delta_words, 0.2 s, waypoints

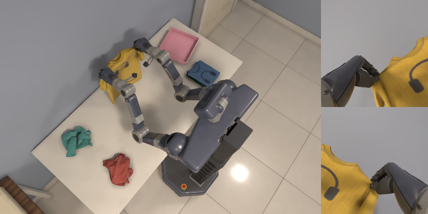R -133 1340 1020, -49 77 42, -58 -64 51, 0, tips 15 39 125, 21 52 126, 5 50 127, -12 47 121, -28 49 110. L -309 1338 818, -48 76 43, 57 65 -50, 0, tips 15 -41 124, 22 -51 126, 5 -52 126, -12 -47 122, -27 -49 110. Base. Camera 1747, 2 91 41, 100 -2 0

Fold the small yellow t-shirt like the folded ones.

R right 0 open 1t505538480i498480490m500487493r500500500l500500500 L right 1 down 1t505466481i497521490m500510495r500500500l500500500 B500500500
